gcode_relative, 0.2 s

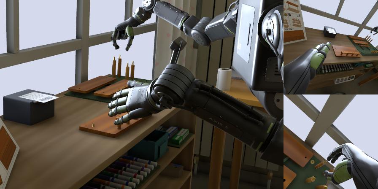R 464 -710 154, 5 -2 -100, 96 -26 5, 29, tips 15 25 124, 23 69 125, 6 69 125, -10 40 66, -21 39 60. L 336 201 158, -34 -75 -57, -93 37 7, 30, tips 56 -104 75, 26 -144 96, 5 -154 102, -17 -144 97, -39 -121 88. Base. Camera 372 1247 469, 0 -97 -26, -100 -1 6

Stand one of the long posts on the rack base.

T1 G91 G1 X0.7 Y-0.2 Z-0.2 A0.0 B0.0 C0.0 S28.8
T2 G91 G1 X0.0 Y0.0 Z0.0 A0.0 B0.0 C0.0 S29.5
